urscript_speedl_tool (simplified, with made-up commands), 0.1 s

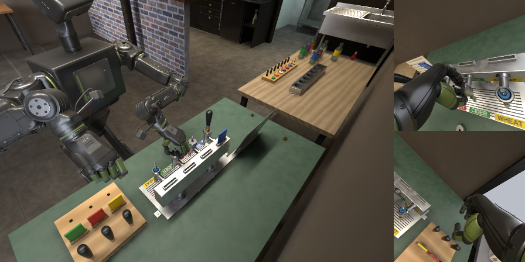R -212 454 308, 1 100 1, 86 -1 -51, 15, tips 17 26 106, 17 68 108, 6 43 74, -10 41 66, -22 39 59. L -67 622 520, -1 100 -1, -98 -1 19, 38, tips 14 -18 124, 24 -71 125, 6 -72 125, -10 -40 66, -21 -39 60. Base. Camera 1590, 2 69 73, 100 -3 0

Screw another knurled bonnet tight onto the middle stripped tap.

right: speedl(in_tool([0.013, 0.000, -0.003, 0.00, 0.00, 0.00]), a=5)
right: rq_move(214)
right: set_thumb([0.000, 0.000, 0.000])
right: set_index([0.000, 0.000, 0.000])
right: set_middle([0.000, 0.000, 0.000])
right: set_ring([0.000, 0.000, 0.000])
right: set_little([0.000, 0.000, 0.000])
left: speedl(in_tool([-0.006, -0.005, 0.000, 0.00, 0.01, 2.10]), a=5)
left: rq_move(158)
left: set_thumb([0.000, 0.000, 0.000])
left: set_index([0.000, -0.020, 0.000])
left: set_middle([0.000, 0.013, 0.000])
left: set_ring([0.000, 0.000, 0.000])
left: set_little([0.000, 0.000, 0.000])
set_base([0.000, 0.000, 0.00])
